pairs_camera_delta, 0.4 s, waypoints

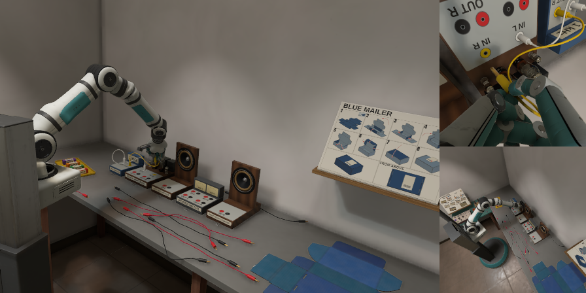R -352 51 1823, -23 58 78, 35 -70 62, 21, tips 0 23 110, 7 -5 143, -16 -18 81, -6 5 143, -16 -5 147. Base. Camera 787, 9 -95 -30

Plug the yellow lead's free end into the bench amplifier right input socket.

position x=-6 y=+33 z=+15 rotation rx=+4.0 ry=+3.4 rz=+4.5 grip=-1 thumb thumb_x=+0 thumb_y=+5 thumb_z=-10 index index_x=-11 index_y=+7 index_z=-9 middle middle_x=+4 middle_y=+2 middle_z=+11 ring ring_x=+10 ring_y=-8 ring_z=-8 little little_x=+0 little_y=+1 little_z=+0
